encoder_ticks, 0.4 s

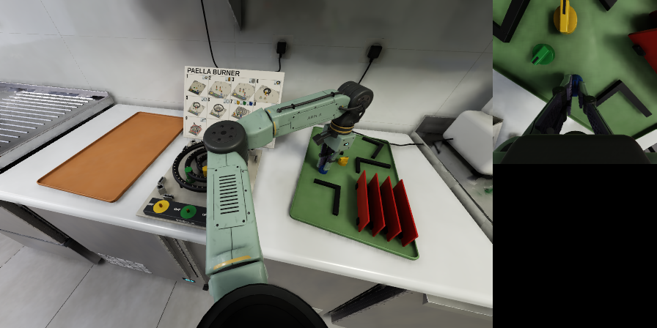R joints -26 98 82 87 -97 -99 -1, 762 -168 40, 0 0 -100, -87 -50 -1, 9. Torso joints 614. Base. Head 11 43. Camera 237 16 487, 72 14 -68, 20 -98 0
1749,3165,2978,3032,940,926,2032,9,614,0,0,2048,2177,2537

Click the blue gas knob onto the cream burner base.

1711,3190,2963,3072,909,916,1936,0,616,0,0,2048,2175,2537
